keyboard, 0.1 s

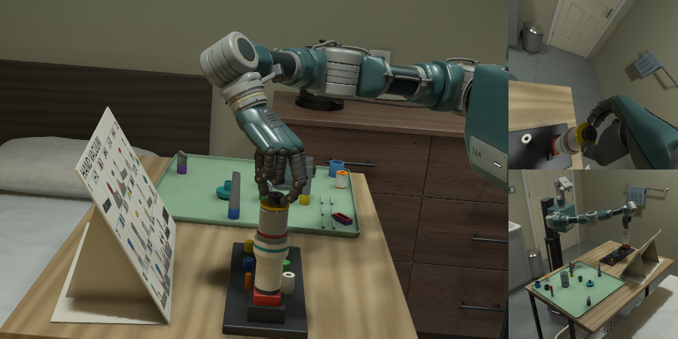R 63 378 1070, 0 100 0, 76 0 -65, 32, tips 15 23 124, 24 70 125, 7 71 125, -10 40 66, -22 40 59. Base. Camera 615, 2 31 95, 100 -7 0

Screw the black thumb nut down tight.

> x3 thumb 0 3 0 index 0 -3 0 middle 0 -2 0
